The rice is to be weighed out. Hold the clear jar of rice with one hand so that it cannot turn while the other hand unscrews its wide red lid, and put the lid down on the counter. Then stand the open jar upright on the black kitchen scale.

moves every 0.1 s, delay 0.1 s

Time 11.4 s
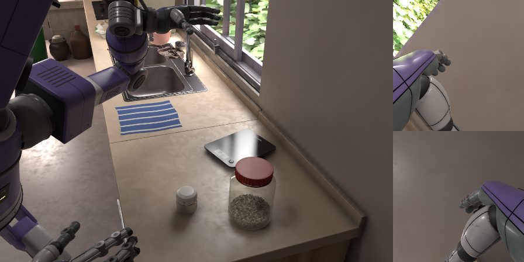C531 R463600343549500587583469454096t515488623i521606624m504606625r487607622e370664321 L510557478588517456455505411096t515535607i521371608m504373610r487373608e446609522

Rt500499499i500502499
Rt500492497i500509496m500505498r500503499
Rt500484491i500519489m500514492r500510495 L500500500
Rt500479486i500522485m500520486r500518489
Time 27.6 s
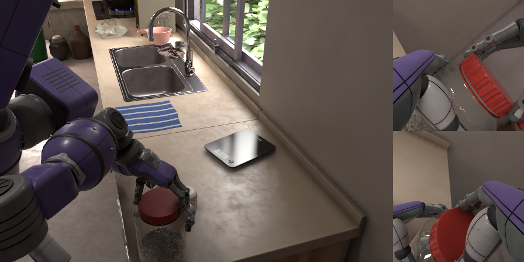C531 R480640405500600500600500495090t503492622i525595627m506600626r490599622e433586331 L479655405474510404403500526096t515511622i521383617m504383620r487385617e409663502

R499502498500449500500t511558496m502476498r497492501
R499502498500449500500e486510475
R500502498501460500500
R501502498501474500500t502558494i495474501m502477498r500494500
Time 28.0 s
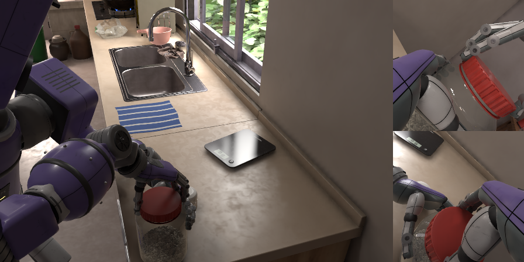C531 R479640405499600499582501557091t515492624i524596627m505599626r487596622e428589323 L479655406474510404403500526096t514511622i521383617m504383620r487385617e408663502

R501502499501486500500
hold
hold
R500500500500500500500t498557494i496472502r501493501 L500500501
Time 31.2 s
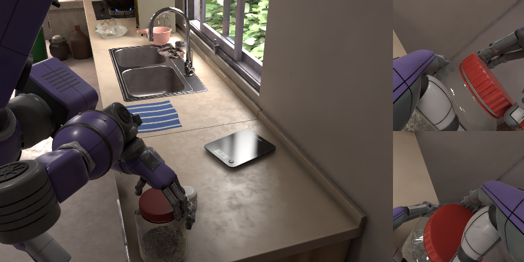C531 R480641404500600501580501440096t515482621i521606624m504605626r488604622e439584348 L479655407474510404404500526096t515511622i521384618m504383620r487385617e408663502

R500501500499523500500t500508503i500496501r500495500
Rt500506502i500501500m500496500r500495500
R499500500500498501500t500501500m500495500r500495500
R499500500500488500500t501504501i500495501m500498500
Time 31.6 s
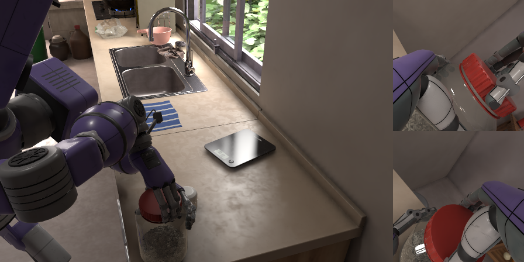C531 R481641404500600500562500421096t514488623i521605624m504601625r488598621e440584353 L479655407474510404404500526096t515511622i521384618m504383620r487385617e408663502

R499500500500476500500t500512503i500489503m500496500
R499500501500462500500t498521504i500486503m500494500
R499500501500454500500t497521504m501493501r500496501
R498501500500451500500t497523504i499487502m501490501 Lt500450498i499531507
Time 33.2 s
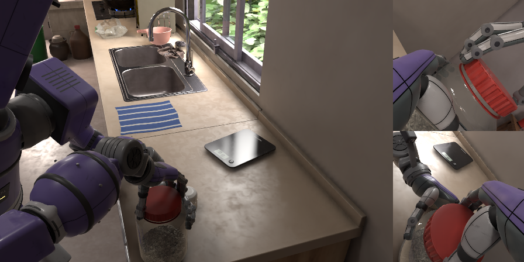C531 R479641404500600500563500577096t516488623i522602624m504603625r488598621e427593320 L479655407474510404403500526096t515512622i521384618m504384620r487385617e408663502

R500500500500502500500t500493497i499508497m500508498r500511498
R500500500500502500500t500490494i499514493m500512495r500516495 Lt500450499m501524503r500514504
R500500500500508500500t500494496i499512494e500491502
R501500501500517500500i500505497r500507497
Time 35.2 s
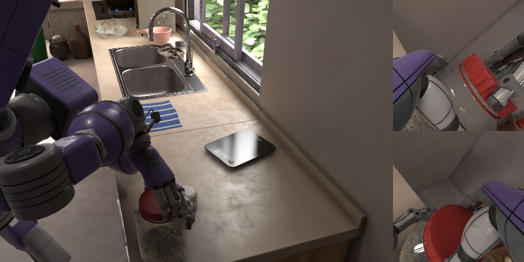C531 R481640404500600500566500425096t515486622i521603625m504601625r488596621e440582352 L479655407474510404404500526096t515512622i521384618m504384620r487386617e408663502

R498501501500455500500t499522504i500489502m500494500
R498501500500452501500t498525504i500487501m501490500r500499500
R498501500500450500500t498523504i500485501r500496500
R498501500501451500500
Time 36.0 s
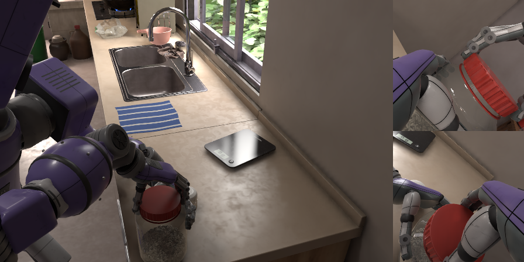C531 R479640404500600499587501550096t514489623i522599625m504600625r488596621e428587323 L479655407474510404403500526096t515512622i521384618m504384620r487386617e408663502

R500501499501480500500
R500501499501491500500
hold
R501501499500500500500
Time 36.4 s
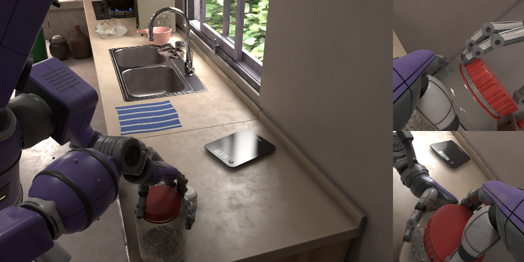C531 R479640404500600500566500575096t514489623i522599625m504600625r488596621e427591320 L479655407474510404404500526096t515512622i521384618m504384620r487386617e408663502

Rt500523504i499487502r500496501
hold
R500500499t500525504i499486502m501489500 Lt499450499i500531507m500524503r502513504
R500498499t500526504i499485502
R500496499
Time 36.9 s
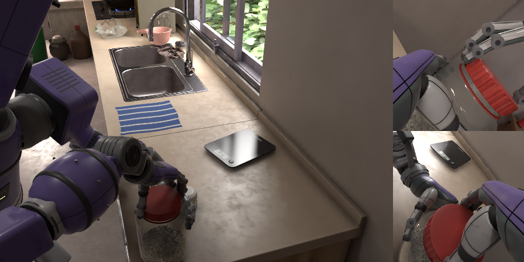C531 R479640404500600500566500575095t514490624i522599625m504601625r488596622e427591320 L479655407474510404404500526096t515512622i521384618m504384620r487386617e408663502

R500495500t499525504
R500494500
R500494500
R500495500
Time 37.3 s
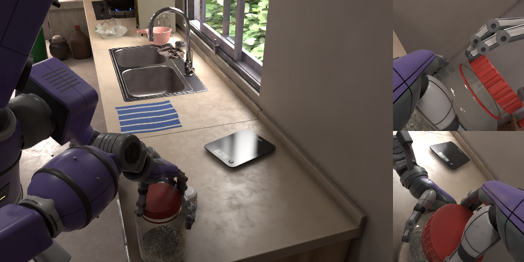C531 R479638404500600500566500575095t515490624i522599625m504601625r488596622e426590320 L479655407474510404404500526096t515512622i521384618m504384620r488386617e408663502

R500497500
hold
hold
R500488500
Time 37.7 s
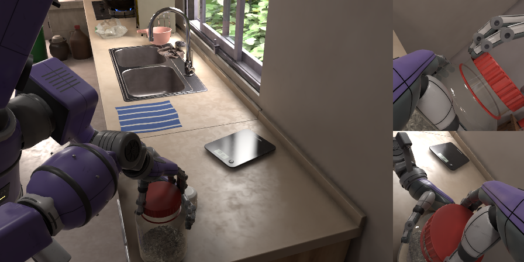C531 R479637404500600500566500575095t514489623i522599625m504600625r488596622e426590320 L479655407474510404404500526096t515512622i521384618m504384620r488386617e408663502

R500476501e499486503 L500499501
R500471501e498483503 L500493501
R501470502e499485504 L501485502500499500500
R501469501e499484505 L502478503r501514504
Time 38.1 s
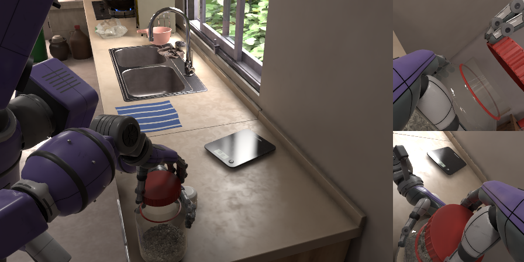C531 R479627404500600500566500575095t514489623i522599625m504600625r488595622e426585321 L479653407474510404403500526096t514512622i521384618m504384620r487386617e409663502

R501470501 L502475503500499500500
R500475501 L501474503
R500479502 L502473504499499500500
R501488501 L504476508499497500500
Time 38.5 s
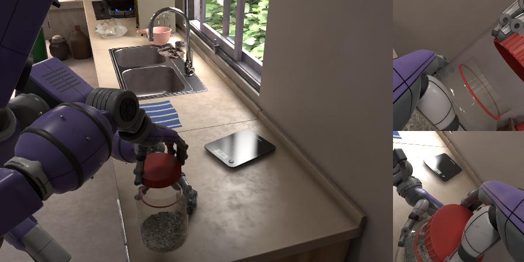C531 R480615405500600500566500575095t514489623i522599625m504600625r488595622e425579323 L480642408475511404403500525096t514512622i521384618m503384620r487386617e413659506

R502497502 L507481514500495500500
L512489524500492500500
R501501502 L516496533500490500500
R501501503 L518499538499488500500
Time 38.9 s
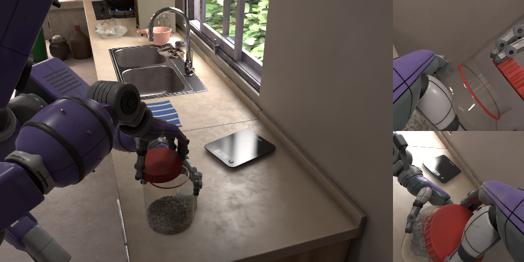C531 R480613405500600500566500575095t514489623i522599625m504600625r488595622e426578324 L485636417485511402401500515096t514512622i521384618m503384620r487386617e412656510

R502501503 L519499539499487500500
R502501502 L520500540500487500500
R502501502 L521500540500487499500
R502501503 L520500541500487500500
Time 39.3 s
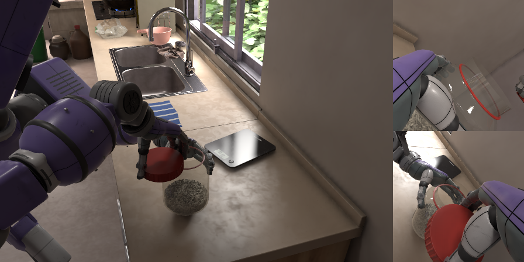C531 R481613406500600500566500575095t514489623i522599625m504600625r488595622e427578325 L494636434504511401400500496096t514512622i521384618m503384620r487386617e404655510

R502504503 L520499541500487500500
R501516502t500525504i498485502m501489501r500497500 L520499540500486500500
R501531502 L520499538499486500500
R501542502e504519497 L519500539500487500500
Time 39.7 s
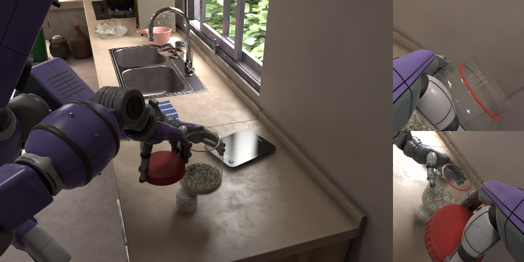C531 R482618408500600500566500575095t514489623i521599625m504600625r488595622e428579326 L504635452524511403403500476096t514512622i521384618m503384620r487386617e400654510

R501549502e504521497 L520500540500487500500
R501550502e504523498 L520500539500487500500
R501551502e505526500 L521499539500486499500
R501551502e505525502 L520499539500486500500
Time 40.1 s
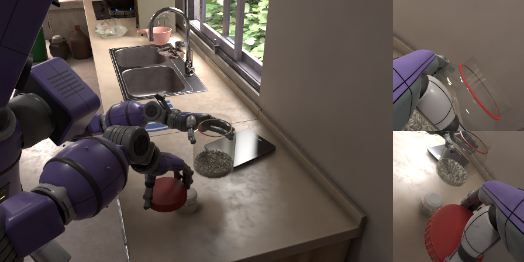C531 R482640408500600500566500575095t514489623i521599625m504600625r488595622e430589325 L514636469542511410409500458096t514512622i521384618m503384620r487386617e400653510

R501551502e504527502 L520499540500486500500
R501549502e504528504 L520499538500487500500
R501549502 L520499539500487500500
R501540501 L520499538500487500500
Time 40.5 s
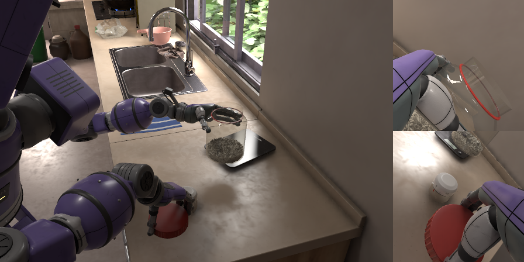C531 R483665410500600500566500575095t514489623i521599625m504600625r488595622e432604326 L525635489561511422421500438096t514512622i521384618m503384620r487386617e404654511

R500532501 L520500538500486500500
R500524501 L521499538500486499500
R500517500 L520499537500487500500t501450499r501514505
R500512499 L518500534500488500500
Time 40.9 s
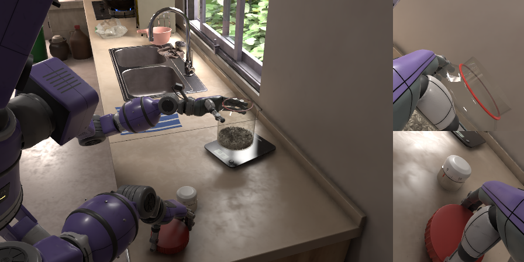C531 R483675410500600500566500575095t514489623i521599625m504600625r488595622e432610328 L533635504574510434433500426096t514512622i521384618m503384620r487386617e410656509

R500508500t500518504i499489502m500492501 L515502529500490500500
R500503500t500506502i500496501m500497501r500499500 L511508520500493500500r501516505
Rt500499500i500501500m500501500r500501500 L507515512500496500500
Ri500502500m500502500r500502500 L504519507
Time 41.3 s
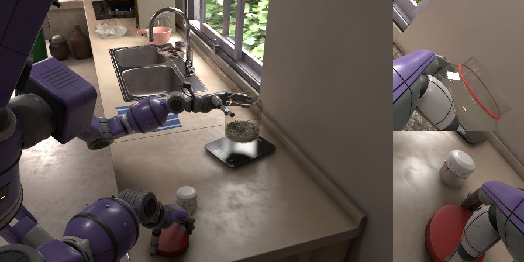C531 R483678410500600500566500575096t514487623i521599625m504600626r488595621e432612328 L540638516582510444443500418096t515512622i520384618m503384620r487386618e417658507

Rt500500499i500502500m500502500r500503500 L503519505
Rt500499499i500502500m500502500r500503500 L502516504
Rt500494496i500506498m500507498r500507500 L501512503
Rt499491495i500512495m500511496r500515497 L500506501
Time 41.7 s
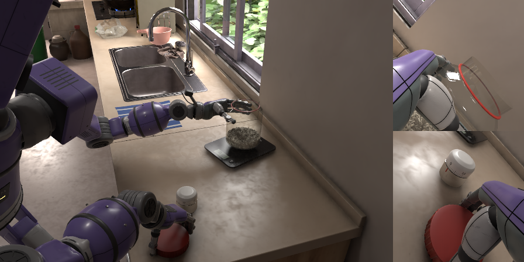C531 R483678410500600500566500575096t514486622i521602625m504603626r487599622e432612328 L541646518582510444444500417096t515512622i520384618m503384620r487386618e416657508

Rt501494496i500510495r500514496
Rt501498499
Rt502502501i500501499 L500499500
R500498500t500502501
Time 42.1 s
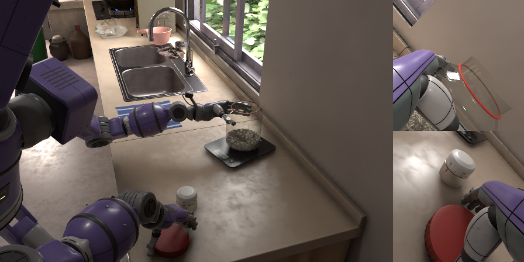C531 R483678410500600500566500575096t515479618i521613620m504613622r487614618e432612328 L541647518582510444444500417096t515512622i520384618m503384620r487386618e416657508

R500489500t500501501 L500501500
R499479499 L500504500
R495473497502500497500 L499505500
R491472494505500494500 L499504500
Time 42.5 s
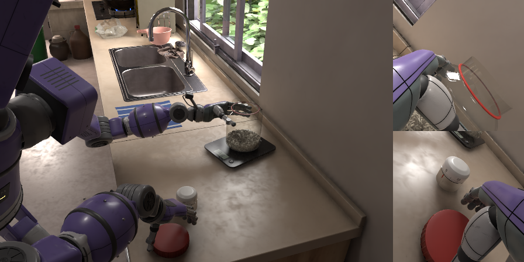C531 R483672410501600501566499575096t515481619i521613620m504614622r487614618e432609327 L541649519582510444444500417096t515512622i520384618m503384620r487386618e416657508

R486472490508500490500 L500503499
R483472487509500487500 L500503499
R481473486510500486500 Lt499450499m502525503
R481474487510500486500 L499501501
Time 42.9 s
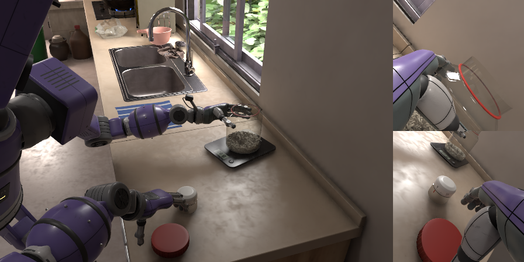C531 R477659406518598512564479574096t515481619i521613620m504614622r487614618e424608316 L541650518582510444444500417096t515512622i520384618m503384620r487386618e416657508

R482476488510499487500
R483477488509499488500 L500501500
R487482491507500490500
R490487494505500492500
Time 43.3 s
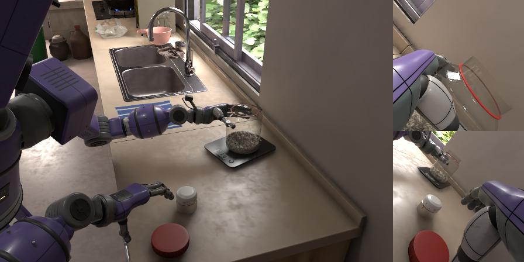C531 R470647400538589526557455569096t515481619i521613620m504614622r487614618e406615303 L541650518582510444444500417096t515512622i521384618m504384620r487386618e416656509

R495493496503500496500
hold
hold
hold
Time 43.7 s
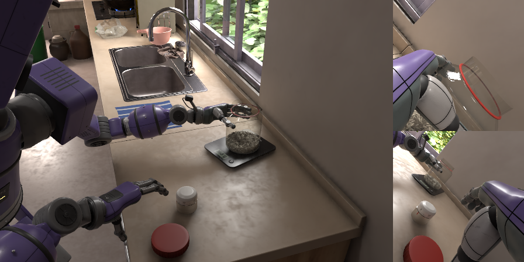C531 R469646399541587529555451568096t515481619i521613620m504614622r487614618e403617301 L541650518582510444444500417096t515512622i521384618m504385620r488386618e416657508

L500499500
hold
hold
hold
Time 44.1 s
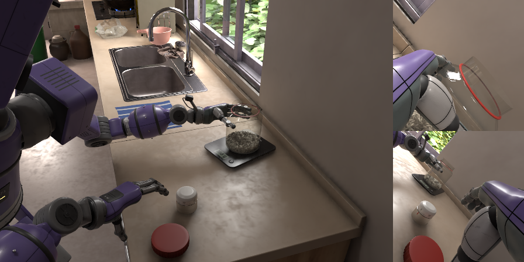C531 R469646399541587529555452568096t515481619i521613620m504614622r487614618e404617301 L541650518582511444444500417096t515512622i521384618m504385620r488386618e416657508

hold
hold
hold
hold
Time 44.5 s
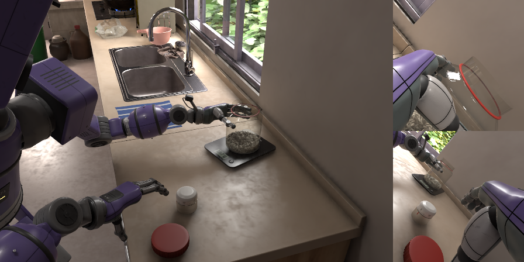C531 R469646399541587529555452568096t515481619i521613620m504614622r487614618e404616301 L541650518582511444444500417096t515512622i521384618m504385620r487386618e416657508

Lt499452500i499529507m500522503r501513504
L500500500t499477503i500513504m500511502r500507502
Lt500501500i501500500m501500500r500499500
Lt500501499i500499499m500499499r500499499
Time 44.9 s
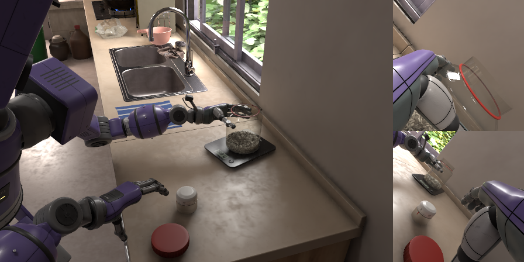C531 R469646399541587529555452568096t515481619i521613620m504614622r487614618e404616301 L541650518582510444444500417096t515513622i521384618m504384620r487386618e416657508

Lt500501499i500498499m500498499r500498499
Lt500500499i500498498m500498498r500498498
Lt500502499i500497498m500497498r500497498
Lt501510495i500492493m500493494r500492494
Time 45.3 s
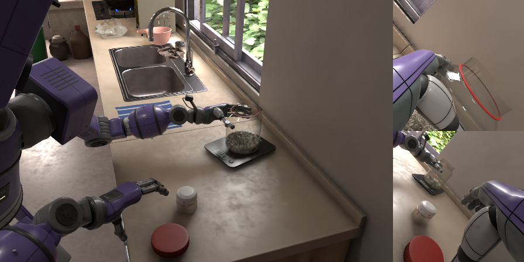C531 R469646399541587529555452568096t515481619i521613620m504614622r487614618e404617301 L541650518582510444444500417096t515516620i521382616m504382618r487383616e416657508

Lt500513493i500493495m500495496
Lt498510494i500497498
Lt500504497i500502502m500501500r500500499
L495499504t501505496i500497498m500496496r500495495
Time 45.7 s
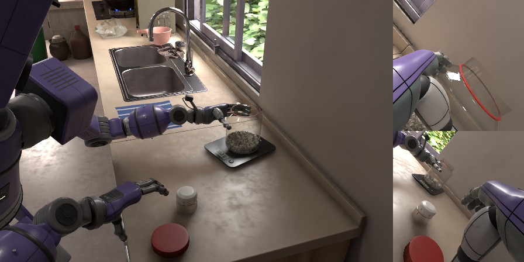C531 R469646399541587529555452568096t515481619i521613620m504614622r487614618e404617301 L541650518582510444444500417096t514528614i521375611m504376614r487376611e416657508

L487497509t501507494i500494495m500493494r500493494
L479495514501500500500
L475493516501500501500t500504496
L475486516502500504500
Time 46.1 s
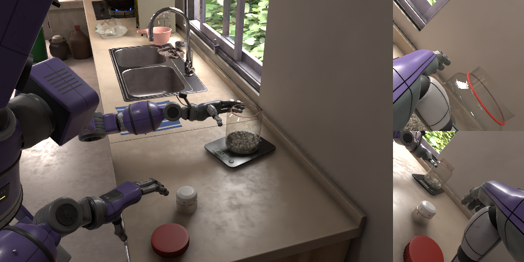C531 R469646399541587529555452568096t515481619i521613620m504614622r487614618e404617301 L534649523582511444444500417096t515535608i521370607m504370609r487370605e410653512

L476479516505500508500
L477475516508500511500
L478472515509500513500
L482474512508501512500
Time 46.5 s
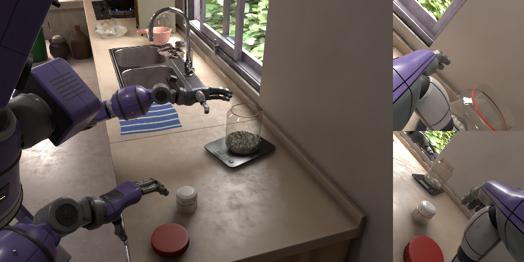C531 R469646399541587529555452568096t515481619i521613620m504614622r487614618e404617301 L524640530580526446444500417096t515536607i521370607m504369608r487369605e401646516

L486478509507501510500
L492487505504500506500
L497495502
hold
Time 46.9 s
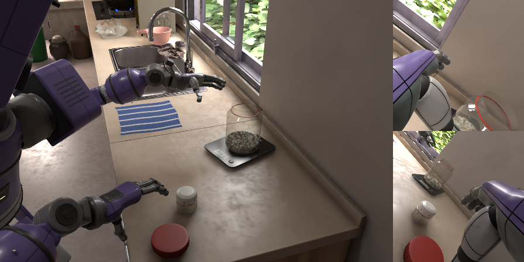C531 R469646399541587529555452568096t515481619i521613620m504614622r487614618e404617301 L518633534576541449444500417096t515536607i521370607m504369608r487369605e398637521

L500500500
hold
hold
hold
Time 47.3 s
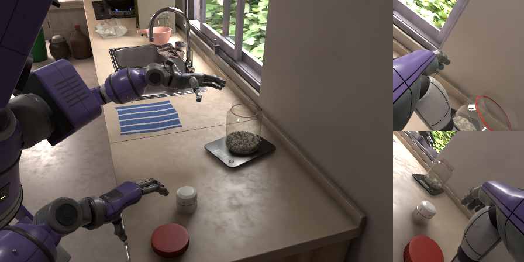C531 R469646399541587529555452568096t515481619i521613620m504614622r487614618e404617301 L518633534576540449444500417096t515536607i521370607m504369608r487369605e398637522

hold
hold
hold
hold
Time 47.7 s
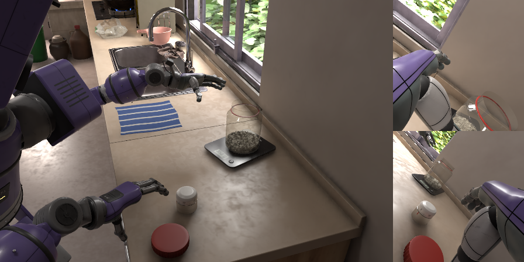C531 R469646399541587529555452568096t515481619i521613620m504614622r487614618e404617301 L518633534576540449444500417096t515536607i521370607m504369608r487369605e398637521

done
